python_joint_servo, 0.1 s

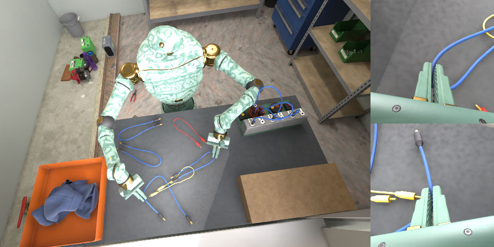R joints 86 40 -63 59 -116 66 -36, 752 -310 36, 58 32 -75, 49 -87 1, 5. L joints 92 38 -82 101 -139 73 17, 631 109 35, 53 -30 -80, -49 -87 0, 5. Torso joints 234. Base. Camera 903 -52 1028, -45 4 -89, 23 97 -7
right.servo_j([1.496, 0.702, -1.102, 1.033, -2.023, 1.156, -0.625])
right.gripper.move(0.005)
left.servo_j([1.614, 0.662, -1.429, 1.754, -2.434, 1.277, 0.291])
left.gripper.move(0.005)
torso.move(0.234)
base.move(0.000, 0.000, 0.000)

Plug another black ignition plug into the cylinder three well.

right.servo_j([1.495, 0.710, -1.099, 1.026, -2.014, 1.159, -0.642])
right.gripper.move(0.000)
left.gripper.move(0.000)
